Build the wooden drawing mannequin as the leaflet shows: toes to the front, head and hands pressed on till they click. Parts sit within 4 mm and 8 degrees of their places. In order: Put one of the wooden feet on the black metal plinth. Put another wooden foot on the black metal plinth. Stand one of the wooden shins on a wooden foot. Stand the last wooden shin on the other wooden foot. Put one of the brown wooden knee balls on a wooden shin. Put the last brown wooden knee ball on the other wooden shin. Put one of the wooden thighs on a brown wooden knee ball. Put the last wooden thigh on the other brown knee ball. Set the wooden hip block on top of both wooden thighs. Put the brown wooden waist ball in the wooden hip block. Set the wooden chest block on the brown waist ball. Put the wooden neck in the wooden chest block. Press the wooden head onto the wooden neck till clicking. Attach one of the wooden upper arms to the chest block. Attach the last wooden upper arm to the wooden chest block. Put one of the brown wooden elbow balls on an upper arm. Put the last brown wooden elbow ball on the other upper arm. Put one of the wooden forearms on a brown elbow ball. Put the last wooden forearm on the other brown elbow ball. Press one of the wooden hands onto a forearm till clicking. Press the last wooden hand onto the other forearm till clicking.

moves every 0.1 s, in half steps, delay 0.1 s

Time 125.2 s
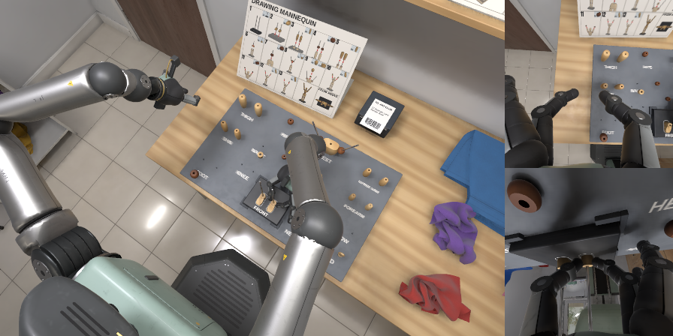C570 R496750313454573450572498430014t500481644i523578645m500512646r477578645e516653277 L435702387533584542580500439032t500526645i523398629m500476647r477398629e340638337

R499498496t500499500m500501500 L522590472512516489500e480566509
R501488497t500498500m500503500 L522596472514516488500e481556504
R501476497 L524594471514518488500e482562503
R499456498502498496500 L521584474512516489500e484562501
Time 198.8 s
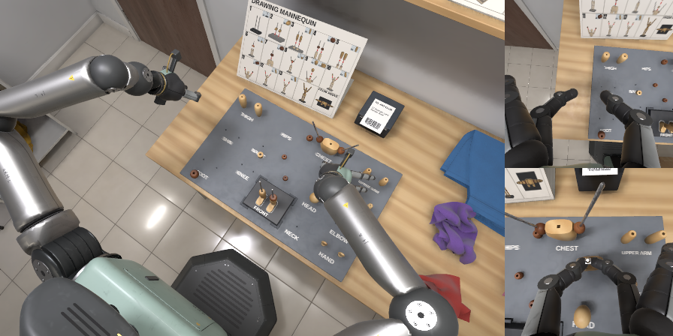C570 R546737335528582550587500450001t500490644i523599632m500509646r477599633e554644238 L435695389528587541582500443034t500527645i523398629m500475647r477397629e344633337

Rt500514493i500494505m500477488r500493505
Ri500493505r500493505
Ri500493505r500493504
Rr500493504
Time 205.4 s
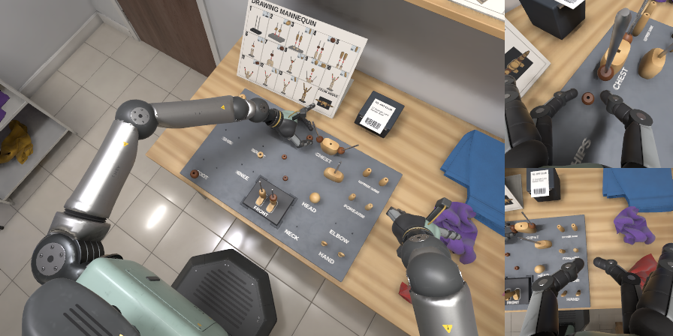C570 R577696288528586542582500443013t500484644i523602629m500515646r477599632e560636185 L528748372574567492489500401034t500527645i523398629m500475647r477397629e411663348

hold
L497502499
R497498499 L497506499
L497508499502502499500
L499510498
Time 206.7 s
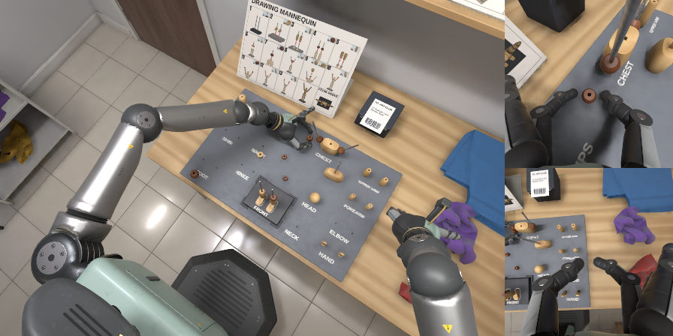C570 R577696288528586542582501443013t500484644i523602629m500515646r477599632e560636185 L529754372574567491488501401034t500527645i523398629m500475647r477397629e413667347

L497498499
hold
L497498499
hold
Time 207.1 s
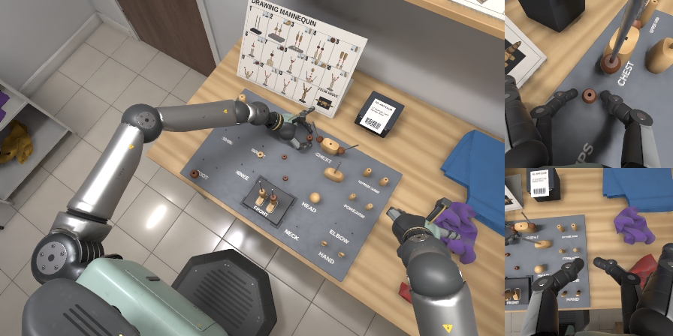C570 R577696288528586542582501443013t500484644i523602629m500515646r477599632e560636185 L529754372574567491488500401034t500527645i523398629m500475647r477397629e413667347

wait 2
Lt500497500m500504500
Lt500495500m500506500
hold
Lt500495500m500506500
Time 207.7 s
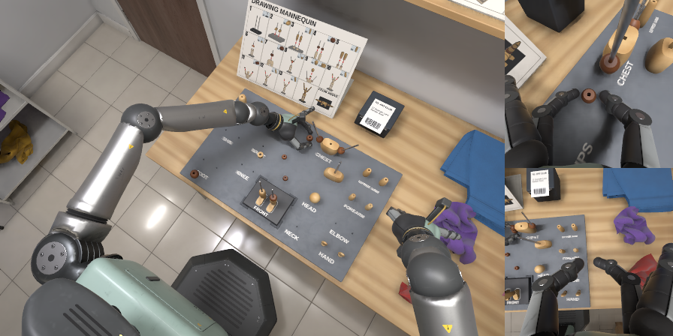C570 R577696288528586542582501443013t500484644i523602629m500515646r477599632e560636185 L528754372574567491488500401027t500524645i523398629m500480647r477397629e413667347

Lt500495500m500506500
Lt500495500m500506500
Lt500494500m500506500
L497498499t500495498i500501501m500507497
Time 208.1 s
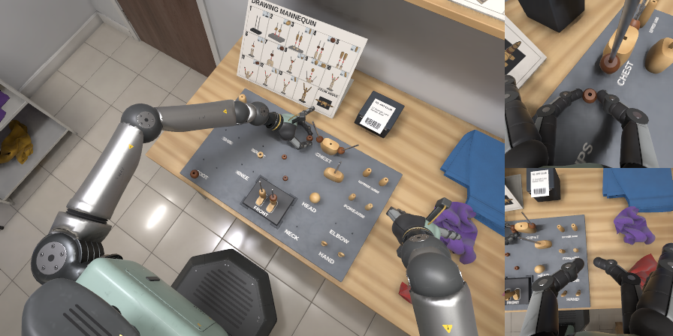C570 R577696288528586542582501443013t500484644i523602629m500515646r477599632e560636185 L528753372574567491488500401020t500521646i523398629m500483648r477397629e413667347

Lt500491496i500505504m500514493r500503503
Lt500490496i500506505m500516493r500507506
Lt500494498i500506505m500509497r500508506
Li500506505m500508497r500507506
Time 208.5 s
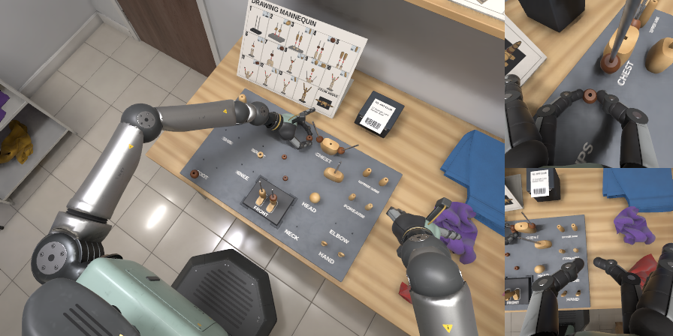C570 R577696288528586542582501443013t500484644i523602629m500515646r477599632e560636185 L528754372574567491488500401018t500520645i523402633m500485646r477401633e413667347

Li500506505r500506505
Li500507505r500507504
Li500505503r500504503
hold
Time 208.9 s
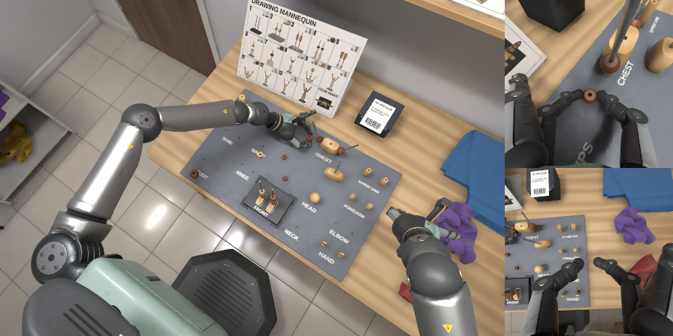C570 R577696288528586542582500443013t500484644i523602629m500515646r477599632e560636185 L528753372574567491488501401019t500520645i523410639m500484647r477411640e413667347

L497494499t500493498i500503502m500511496
L497486499t500492497i500505503m500513495r500499499
L495470496t500495498i500506503m500509497
L493452490500498500500i500503501
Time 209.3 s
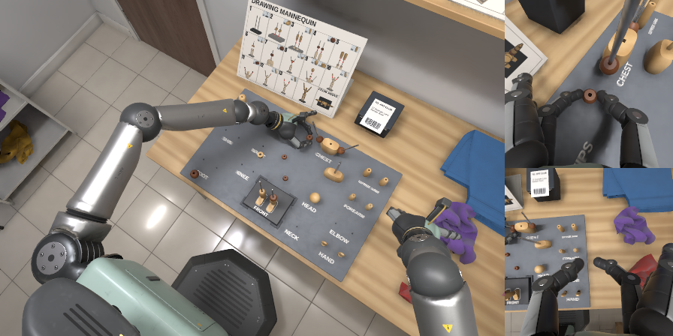C570 R577696289528586542582501443013t500484644i523602629m500515646r477599632e560636185 L528751372574567491488501401018t500520645i523415642m500484647r477411640e412665347

L485436481i500502501r500502501
L473426468500496500500t500494498i500503501r500503502
L467420455499494498500
L462418448499494498500r500503502
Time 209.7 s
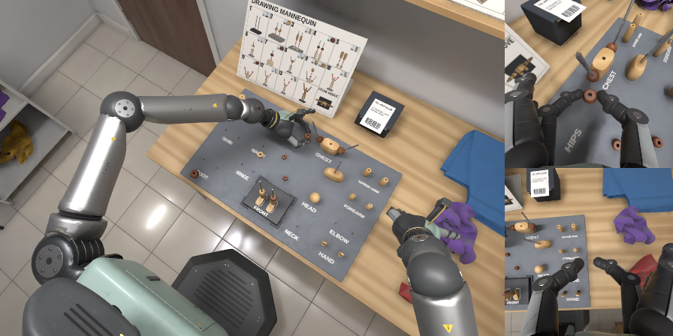C570 R577696288528586542582501443013t500484644i523602629m500515646r477599632e560636185 L524738366574567494491501400019t500521645i523418643m500484647r477412641e406656349

L461418447498496501500t500492498i500502501m500511496r500502501
L460418445498496501500t500491497m500513495
L459424444500494500500t500490496i500502501m500515494e452442490
L455430439500494500500t500489496m500517493r500502501e452446487
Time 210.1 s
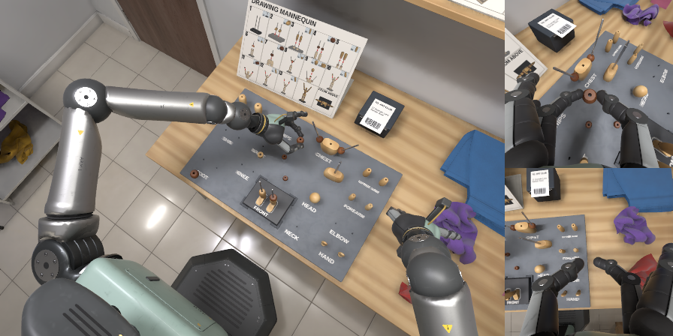C570 R577696288528586542582501443013t500484644i523602629m500515646r477599632e560636185 L516721355575567497495500400018t500520645i523421644m500484647r477415642e393642349

L451434432500494500500t500488496m500519492e451452485
L447442430500494500500r500503501e451458485
L444448427498494501500e453462484
L445452424498494501500r500502501e456464482
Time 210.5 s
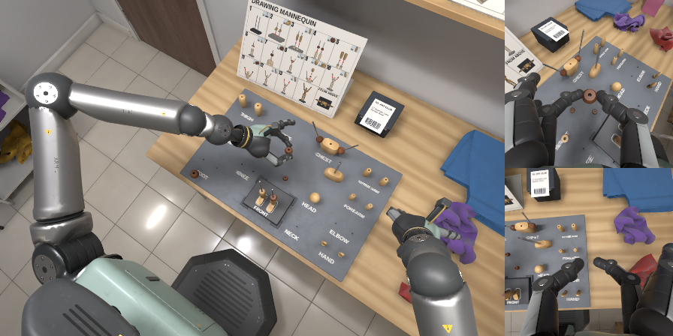C570 R577696288528586542582501443013t500484644i523602629m500515646r477599632e560636185 L504706339575567501501501400017t500520645i523421645m500485646r477418643e379628344

L444458422500494500500r500504502e459466480
L446460425500494500500e464468479
L452466434498494501500e472470480
L460482450498494501500e484476484
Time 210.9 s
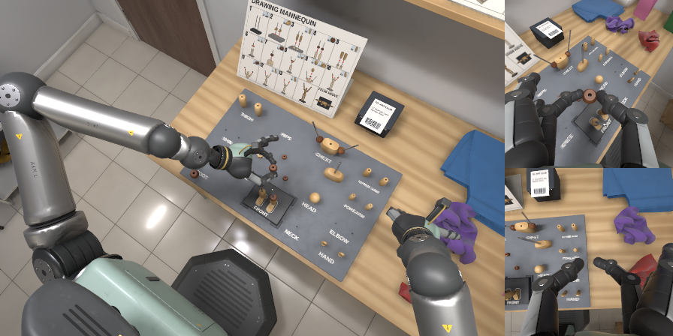C570 R577696288528586542582501443013t500484644i523602629m500515646r477599632e560636185 L492698323574567505507500400017t500520645i523422645m500485646r477421645e371621340

L474498469500496500500t500489496i500501501m500517493r500501500
L487512485500498500500t500493498m500511496r500501500
L497516495t500495498m500508497
Li500499499r500499499
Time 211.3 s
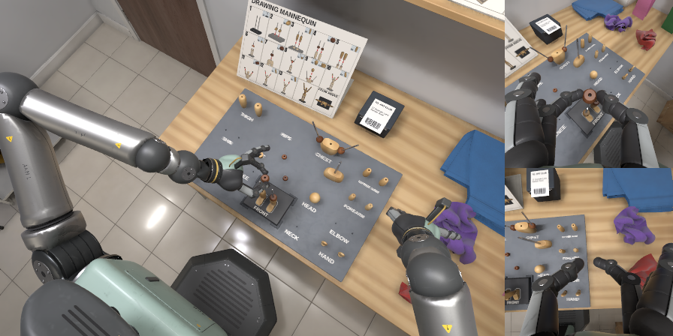C570 R577696289528586542582500443013t500484644i523602629m500515646r477599632e560636185 L489700319574567507509501400018t500520645i523422645m500484647r477423645e370620339

Lr500498499
Li500498499
hold
L494500499
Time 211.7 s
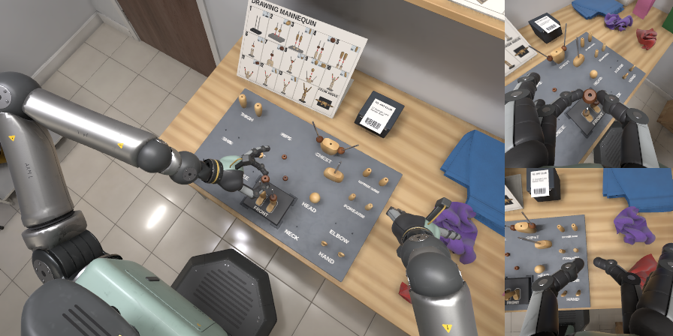C570 R577696288528586542582500443013t500484644i523602629m500515646r477599632e560636185 L489700319574567507509501400018t500521645i523420644m500484647r477421644e370620339

L487500499
L480502499501500502500
L477504499503500501500
L482506498503500501500
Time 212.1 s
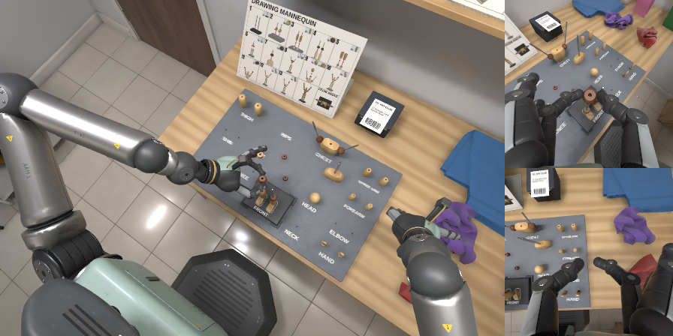C570 R577696288528586542582500443013t500484644i523602629m500515646r477599632e560636185 L486701319574567508509502400018t500521645i523420644m500484647r477421644e368621339

L490510500
L496512501
L497514499
L497518499
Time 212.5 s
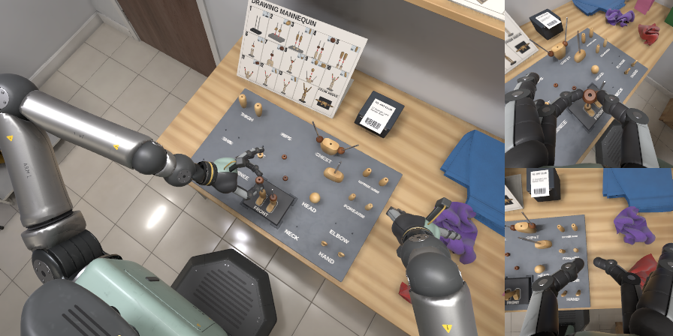C570 R577696288528586542582500443013t500484644i523602629m500515646r477599632e560636185 L485703319574567508509502400018t500521645i523420644m500484647r477421644e367622340

L496530498
L496544498e513540523
L497558499e517554527
L497566499500498500500t500494498m500510496r500499500e519556528
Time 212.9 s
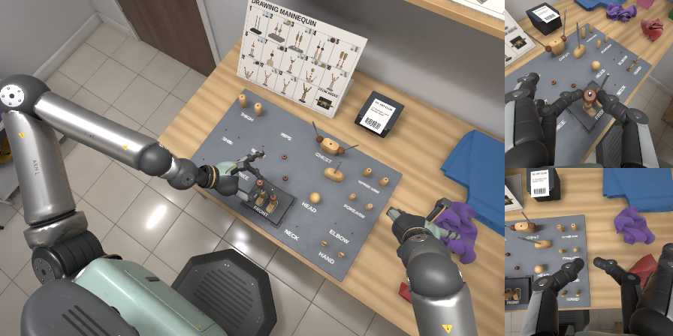C570 R577696288528586542582500443013t500484644i523602629m500515646r477599632e560636185 L485713319574567508509502400018t500521645i523420644m500484647r477421644e370630344

L496566498i500501500m500509497
L496562498
L497550499t500493498m500510496r500501500
L496534501t500492497m500512495
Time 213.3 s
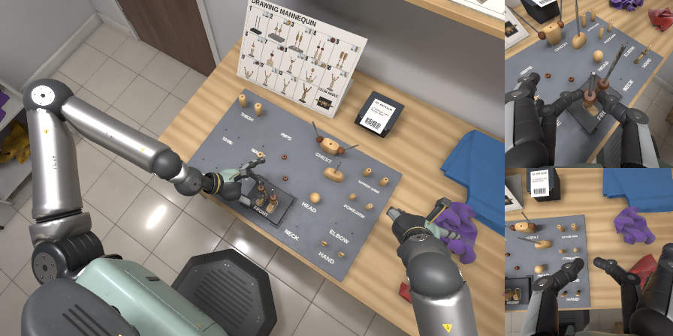C570 R577696289528586542582500443013t500484644i523602629m500515646r477599632e560636185 L485726319574567508509502400018t500521645i523421644m500484647r477420644e374641349

L496522498t500492498i500501501m500511496r500502501
L496514498t500494498m500508497
Lt500493498m500510496
Lt500492497m500513495
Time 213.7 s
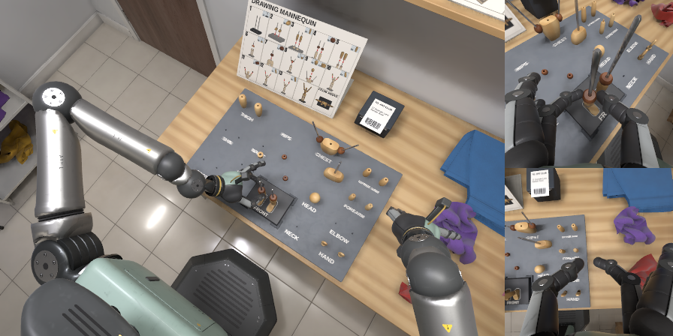C570 R577696288528586542582500443013t500484644i523602629m500515646r477599632e560636185 L485730319574567508509502400018t500520645i523422645m500484646r477422645e374644350

Lt500493498m500512496
Lt500492497m500513495
Lt500495499m500508498
Lt500499500m500501500
Lt500501500m500499500
hold
Lt500501499m500500499
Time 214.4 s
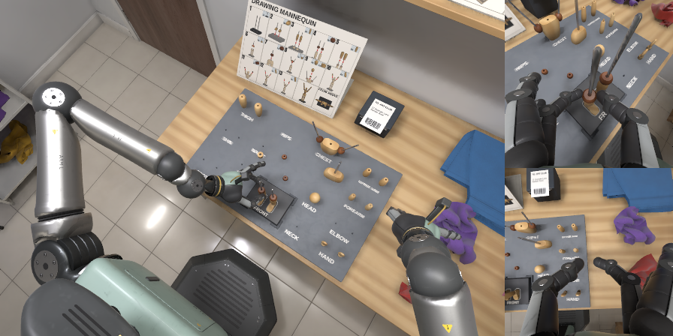C570 R577696288528586542582500443013t500484644i523602629m500515646r477599632e560636185 L485730319574567508509502400021t500521645i523422645m500483647r477422645e374644350

Lt500502500m500499500
Lt500505500m500496500
Lt500508500i500489494m500491500r500489494
Lt500508500i500484490m500490500r500485491
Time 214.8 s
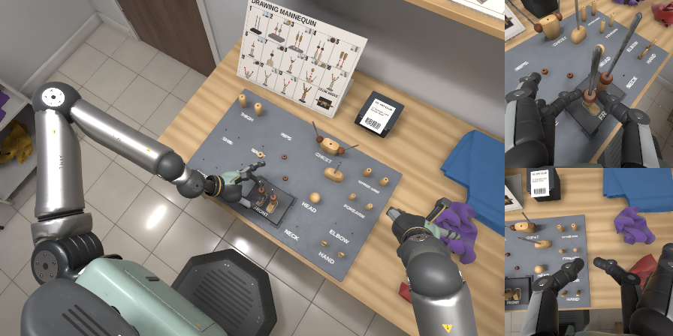C570 R577696288528586542582500443013t500484644i523602629m500515646r477599632e560636185 L485730319574567508509502400026t500524645i523422645m500481647r477422645e374644350

Lt500505500i500483489m500493500r500484491
Lt500502500i500487491r500485490
Li500491494r500489492
Li500494496
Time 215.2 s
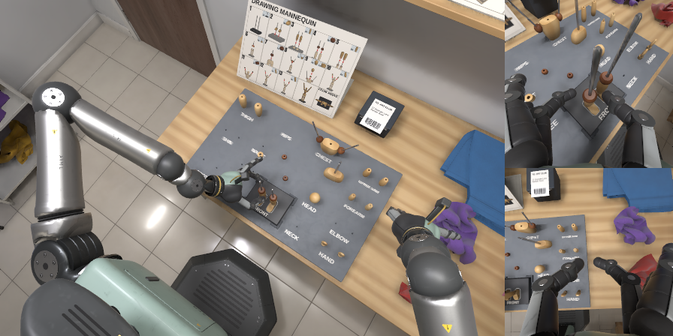C570 R577696288528586542582500443013t500484644i523602629m500515646r477599632e560636185 L485730319574567508509502400039t500530645i523404634m500472647r477403634e374644350

Li500495496r500496497
hold
hold
L494500499r500498498
L483500497i500498498
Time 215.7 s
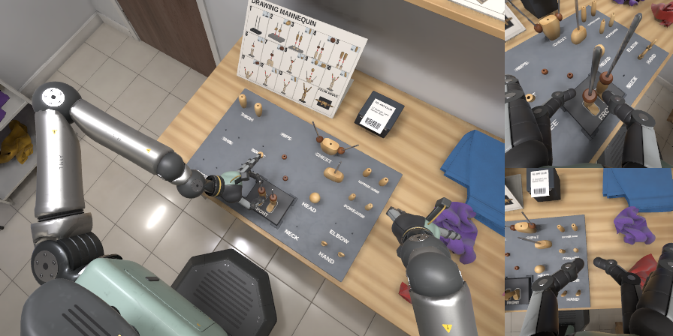C570 R577696288528586542582500443013t500484644i523602629m500515646r477599632e560636185 L485730319574567508509502400040t500530645i523399631m500472647r477399631e374644350

L470498502e463518499
L454498515501496502500e442528497
L451502539501490504500e437520493
L464504571499484506500e443516491
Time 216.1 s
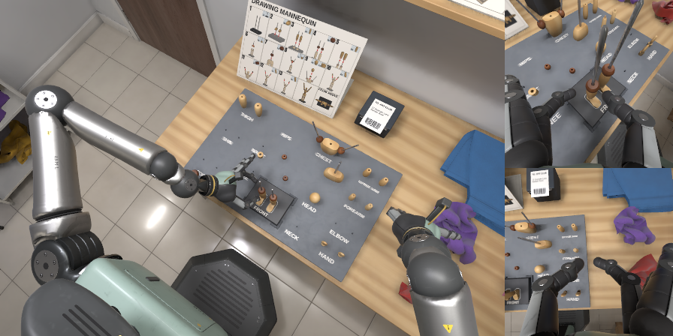C570 R577696288528586542582501443013t500484644i523602629m500515646r477599632e560636185 L477730321573568510512502401040t500530645i523399631m500472647r477399631e362648349

L479504597497480507500e458518492
L483506606497478507500e471510493
L483506606497478507500
L483506606498478508500
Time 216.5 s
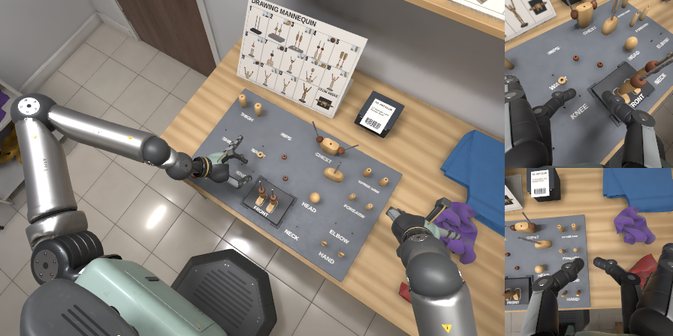C570 R577696289528586542582500443013t500484644i523602629m500515646r477599632e560636185 L473731342567571519526501404040t500530645i523399631m500472647r477399631e355650347

L482504605498478508500
L482504607497478507500
L482504607497478507500
L482506607497478507500e521492505
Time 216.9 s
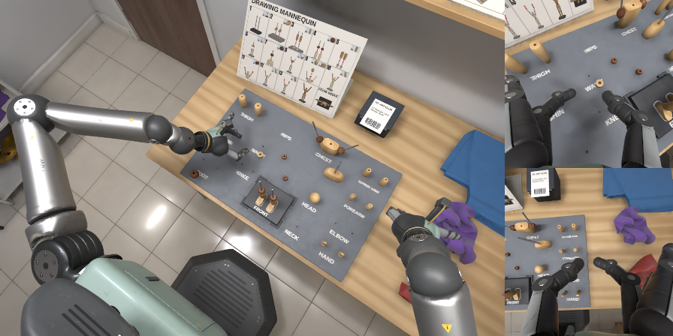C570 R577696289528586542582500443013t500484644i523602629m500515646r477599632e560636185 L469733366559575528542501409040t500530645i523399631m500472647r477399631e355650347

L483506606497478507500
L483504606497478507500
L484504601496478505500
L485504591496480505500
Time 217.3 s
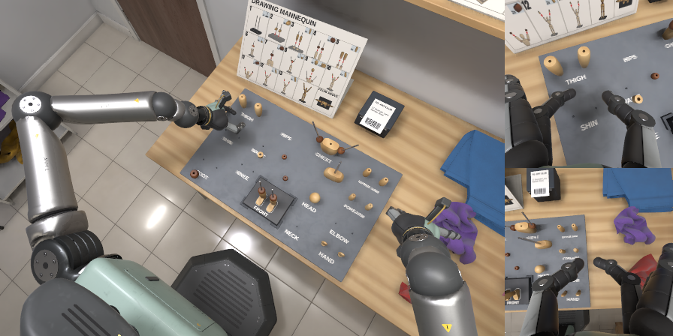C570 R577696289528586542582500443013t500484644i523602629m500515646r477599632e560636185 L465734390551579534556500417040t500530645i523399631m500472647r477399631e360649348

L487504572498484504500
L491500547499490503500
L494498526501494502500
hold
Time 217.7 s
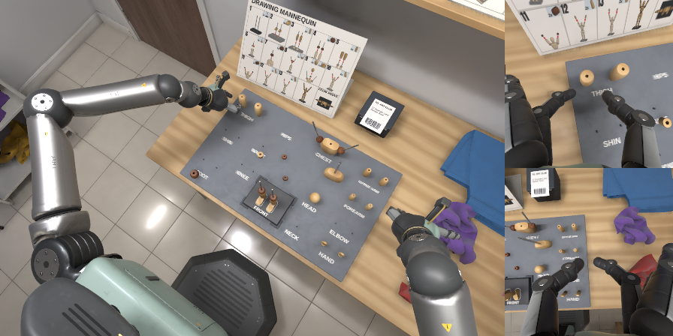C570 R577696289528586542582500443013t500484644i523602629m500515646r477599632e560636185 L463735404545581537564500423040t500530645i523399631m500472647r477399631e365650349

L497498499500498500500
hold
hold
hold
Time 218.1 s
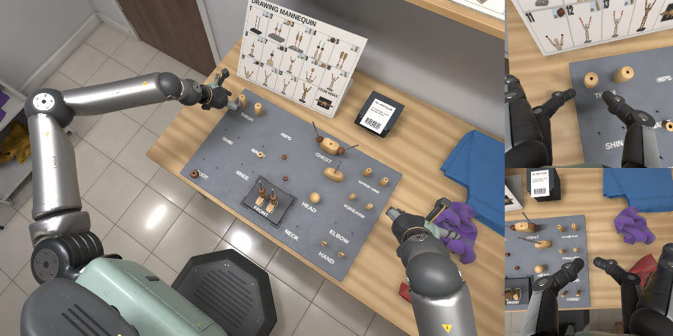C570 R577696289528586542582500443013t500484644i523602629m500515646r477599632e560636185 L463735405544581538565500424040t500530645i523399631m500472647r477399631e365650350

hold
L499500498
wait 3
L506504501
L512510504
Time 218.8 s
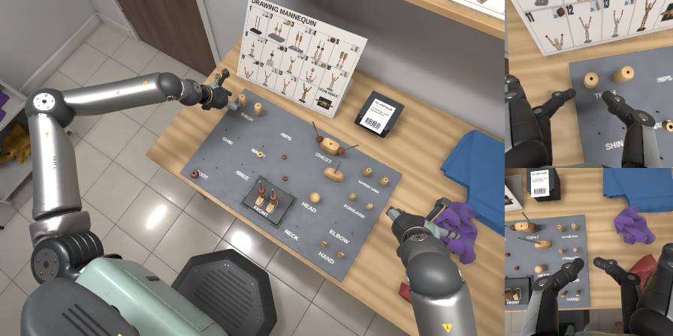C570 R577696289528586542582500443013t500484644i523602629m500515646r477599632e560636185 L463735405544581538565500424040t500530645i523399631m500472647r477399631e365650350

L516518509
L517522510
L517524510
L515524511
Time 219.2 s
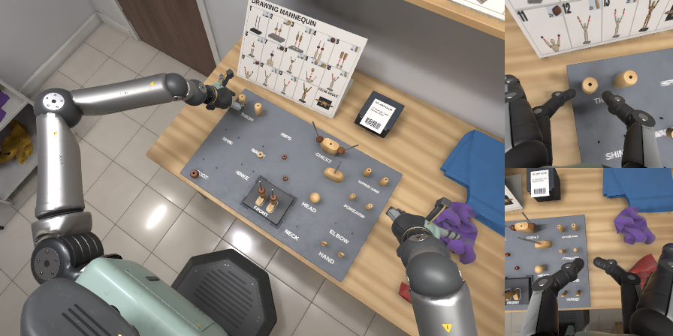C570 R577696289528586542582500443013t500484644i523602629m500515646r477599632e560636185 L467740407544581538565500424040t500530645i523399631m500472647r477399631e371653351

L511520509
L509516506
hold
hold
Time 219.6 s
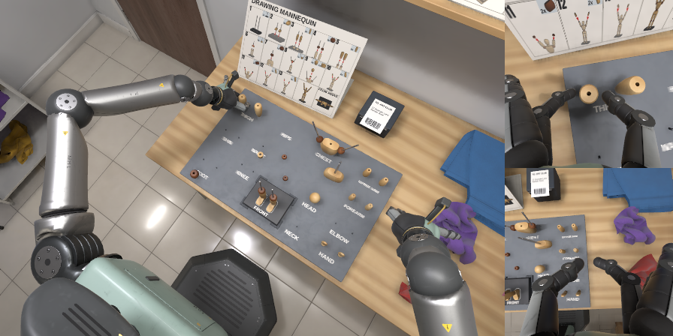C570 R577696289528586542582500443013t500484644i523602629m500515646r477599632e560636185 L470744409544581538565500424040t500530645i523399631m500472647r477399631e374654352

L499498498
hold
Lt500499500i500498498m500502500r500498498
Lt500496500m500506500
hold
Lt500496500m500506500
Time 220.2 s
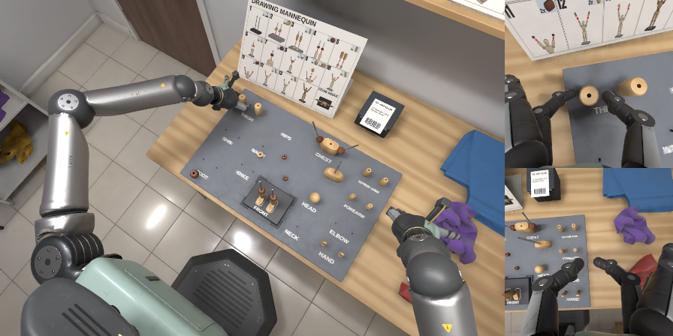C570 R577696289528586542582500443013t500484644i523602629m500515646r477599632e560636185 L470744409545581538565500424035t500528645i523400631m500475647r477400631e374655352

Lt500496500m500506500
Lt500496501m500506500
Lt500496501m500506500
Lt500499500m500504499
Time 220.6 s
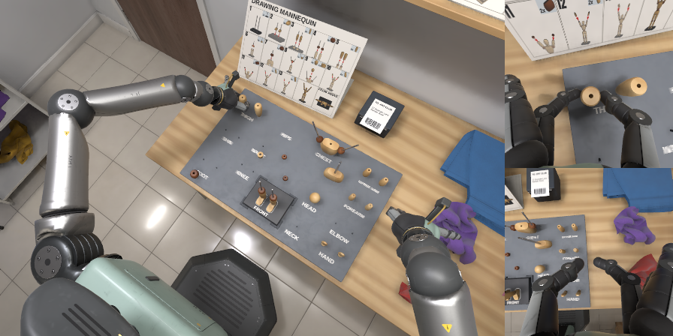C570 R577696289528586542582500443013t500484644i523602629m500515646r477599632e560636185 L470744409545581538565500424026t500524645i523400631m500481647r477400631e374655352

Lt500495498i500500499m500510496r500500499
Lt500490496i500503503m500516493r500503503
Lt500488496i500506505m500517493r500506505
Lt500487495i500506505m500517493r500506505
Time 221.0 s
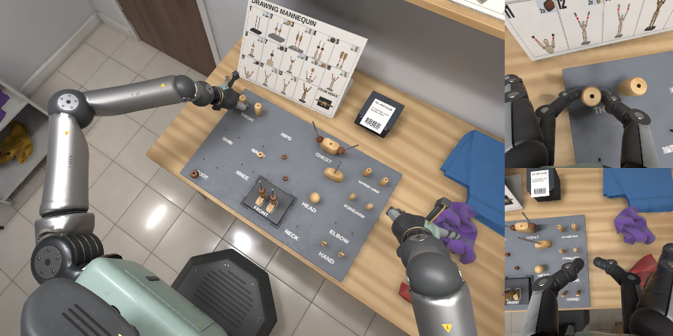C570 R577696289528586542582500443013t500484644i523602629m500515646r477599632e560636185 L470744409545581538565500424023t500524645i523403634m500483646r477403634e374655352

Lt500487496i500506505m500518493r500506505
Li500505504r500505504
L499496498
L499488498i500502501m500519493r500502501
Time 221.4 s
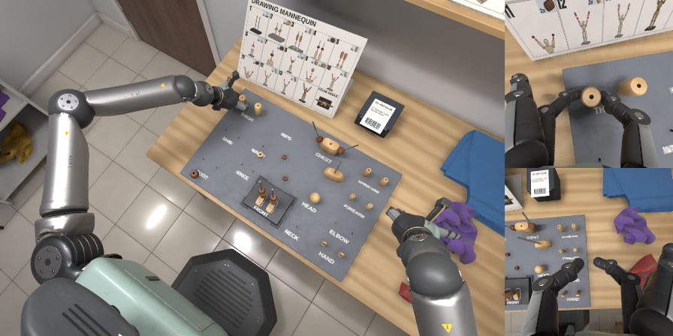C570 R577696289528586542582500443013t500484644i523602629m500515646r477599632e560636185 L470744409545581538565500424022t500523645i523409639m500483646r477409639e374655352

L498476497t500487496i500501501
L498460487500504500500i500502501r500502501
L500446471500508500500i500503502r500504502e485468493
L503442444500514500500e476464490
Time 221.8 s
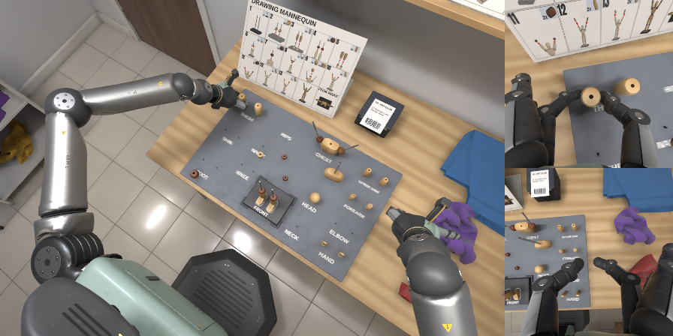C570 R577696289528586542582500443013t500484644i523602629m500515646r477599632e560636185 L470738407545581537563500423022t500523645i523412640m500483647r477412640e371650351

L504448422500520500500i500502501m500520492r500505503e470468489
L505448412500522500500r500505502
L505448412500522500500
L505448412500522500500i500502501r500503501
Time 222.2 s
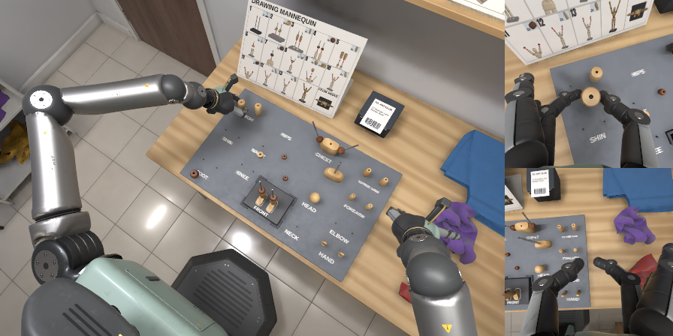C570 R577696288528586542582500443013t500484644i523602629m500515646r477599632e560636185 L471726390550581531552501414022t500523645i523414642m500483647r477418643e364644348

L505448409499524498500i500503501r500504502
L506448411497524499500
L506448411498524501500i500503501
L506446411500524500500i500504502
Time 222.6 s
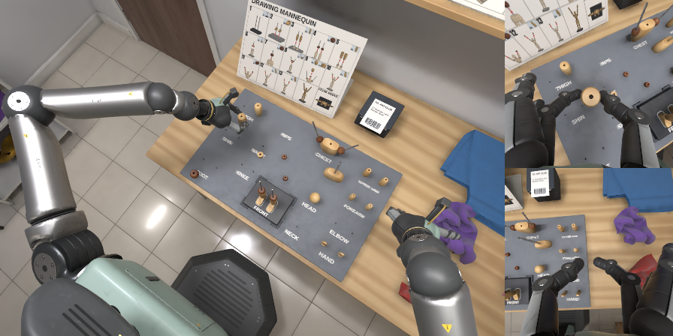C570 R577696289528586542582500443013t500484644i523602629m500515646r477599632e560636185 L472715371555581521536500407022t500523645i523418643m500483647r477422645e359639345

L505448409500522500500
L505448409498522501500e495470489
L506448411497524499500e501468487
L506446411499524498500
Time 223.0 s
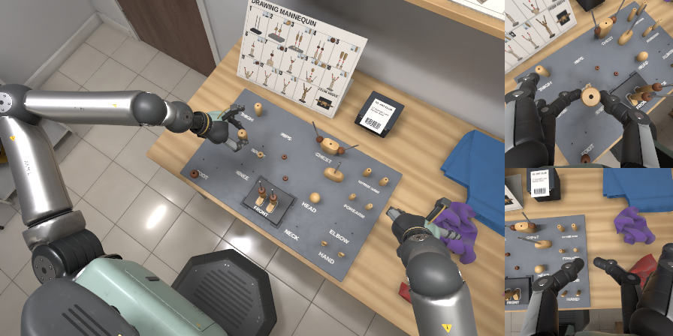C570 R577696289528586542582500443013t500484644i523602629m500515646r477599632e560636185 L473706353557581513522501402022t500523645i523421645m500483647r477423645e357635343

L503448410500524500500
L503446410500524500500
L506450413500522500500
L505460423498520501500
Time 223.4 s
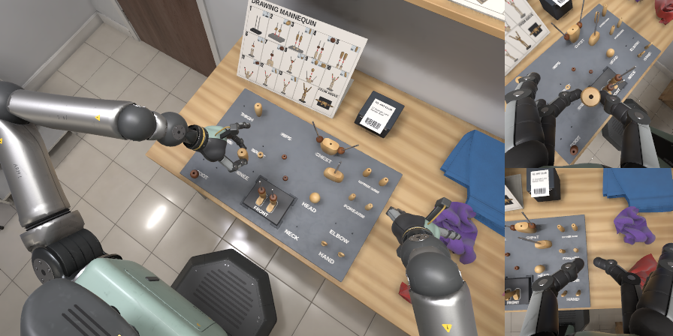C570 R577696288528586542582500443013t500484644i523602629m500515646r477599632e560636185 L475693331559581502502501400022t500523645i523421645m500483647r477423645e358627340

L504472436497516499500
L502492460499510498500
L499508481
L497510492500502500500e504498499
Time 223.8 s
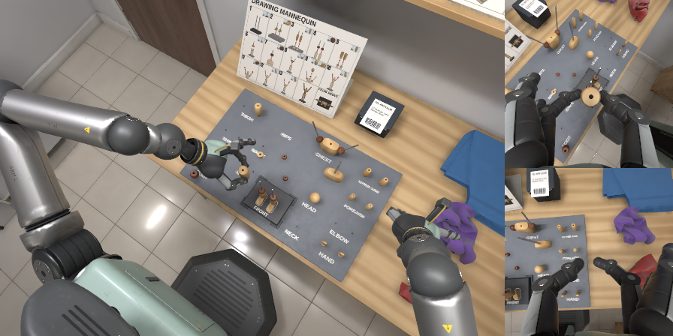C570 R577696288528586542582501443013t500484644i523602629m500515646r477599632e560636185 L476689320559581496493500400022t500523645i523421645m500483647r477423645e359625339

hold
hold
hold
L506500501498500501500
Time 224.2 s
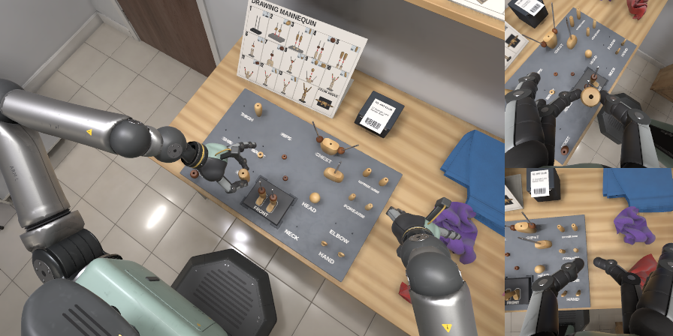C570 R577696288528586542582500443013t500484644i523602629m500515646r477599632e560636185 L476691319558581496492500400022t500523645i523421645m500483647r477423645e360624339

L516500501
L522500500498500501500
L525500497498500501500
L525500497497500502500
